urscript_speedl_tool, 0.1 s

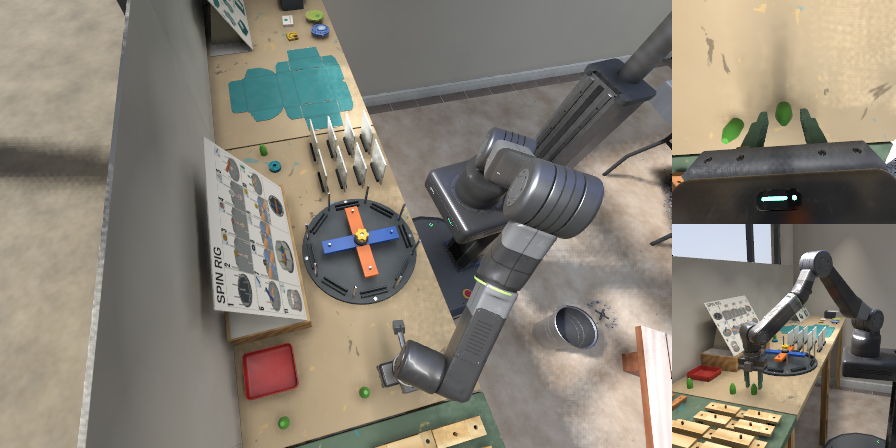R 168 878 51, 0 100 0, 97 0 24, 46. Base. Camera 917, 2 88 47, 100 -2 0

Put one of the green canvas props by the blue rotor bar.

speedl(in_tool([-0.002, -0.001, 0.066, 0.00, 0.00, 0.00]), a=5)
rq_move(149)
set_base([0.000, 0.000, 0.00])
